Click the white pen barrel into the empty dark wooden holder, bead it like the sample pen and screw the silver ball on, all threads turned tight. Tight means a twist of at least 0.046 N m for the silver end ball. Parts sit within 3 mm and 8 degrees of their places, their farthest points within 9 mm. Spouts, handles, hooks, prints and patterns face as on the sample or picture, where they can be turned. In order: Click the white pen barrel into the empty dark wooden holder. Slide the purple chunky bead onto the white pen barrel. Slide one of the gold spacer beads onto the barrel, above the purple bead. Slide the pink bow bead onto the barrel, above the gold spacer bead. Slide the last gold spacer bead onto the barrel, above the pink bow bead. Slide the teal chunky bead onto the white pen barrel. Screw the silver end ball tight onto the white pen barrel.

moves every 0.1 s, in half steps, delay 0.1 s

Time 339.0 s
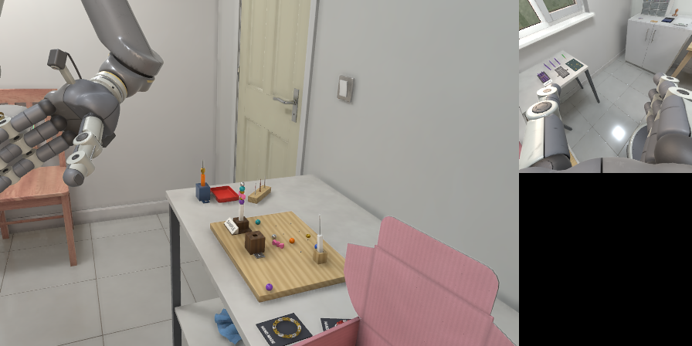C520 R424550382471544415409516539152t500408676i530590678m500590678r470590678e391439461

hold
B505500500
B519500500
B534500500
B543500500
B544500500
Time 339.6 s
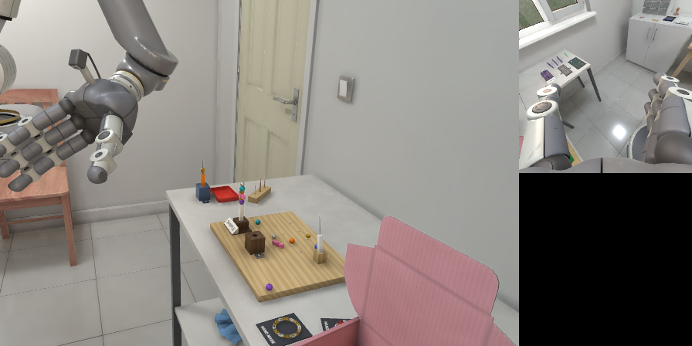C520 R433550386471544415409516539152t500408676i530590678m500590678r470590678e398439465

B535500500
B519500499
hold
hold
hold
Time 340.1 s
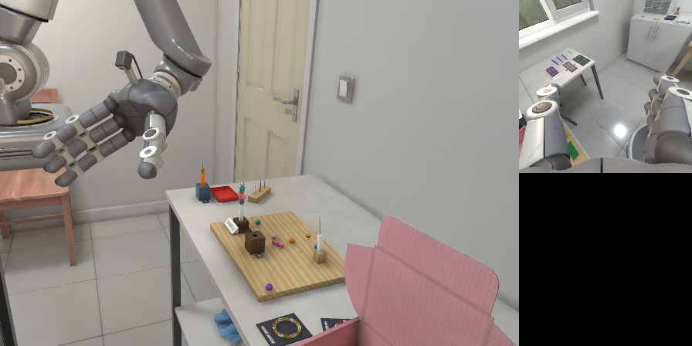C520 R444550391470544415410516540152t500408676i530590678m500590678r470590678e412439471

hold
hold
hold
hold
hold
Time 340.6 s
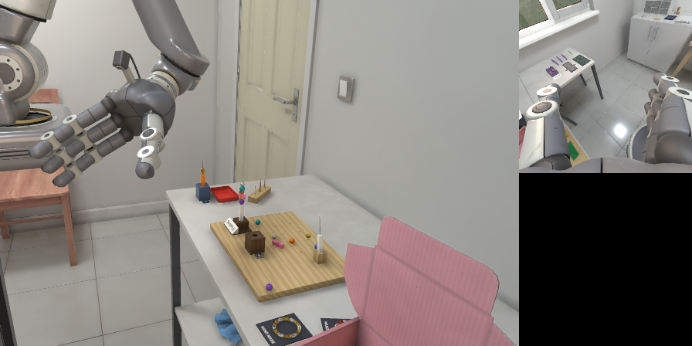C520 R444550391471544415410516540152t500408676i530590678m500590678r470590678e411439471

hold
Ri500507497r500507497
Ri500517491r500517491
Ri500523487r500523487
Ri500523486r500523486
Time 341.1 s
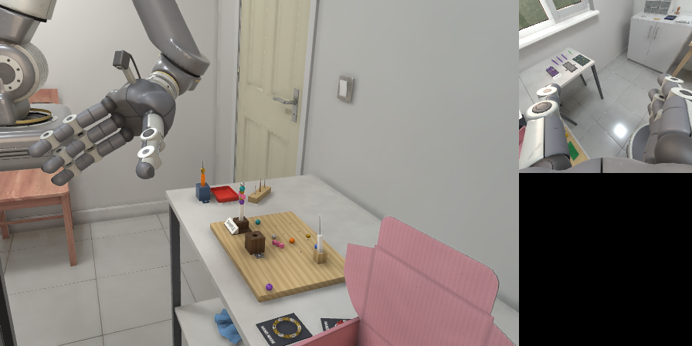C520 R444550391471544415410516540152t500408676i530604671m500590678r470604671e411439471

Ri500516489r500516489
Ri500512491r500512491
Ri500508493r500508493
hold
R501500502499500498500t500505500m500495500
